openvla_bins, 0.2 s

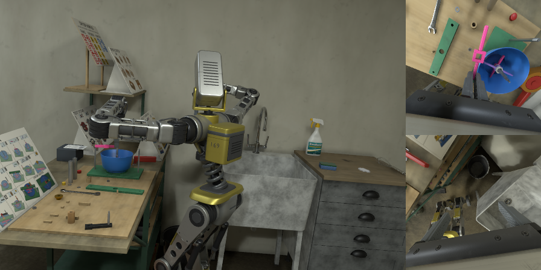R -7 -108 1934, -9 98 20, 56 -12 82, 110. L -416 48 1529, -9 98 20, -24 -21 95, 5. Base. Camera 580, 9 -98 -20

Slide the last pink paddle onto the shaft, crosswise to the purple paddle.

128 128 128 128 128 128 255 136 119 158 125 153 133 0 128 128 128
